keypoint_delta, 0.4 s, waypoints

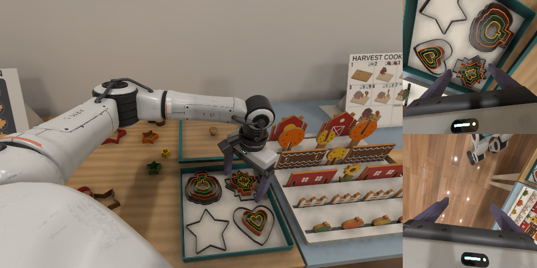R 431 204 -147, 0 100 0, -27 0 96, 128. L 124 504 365, 0 100 0, -63 0 78, 113. Base. Head 40 40. Camera 527, 0 64 77, 100 0 0

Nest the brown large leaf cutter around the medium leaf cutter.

L497469501497500502505500497 B500500500 E500500
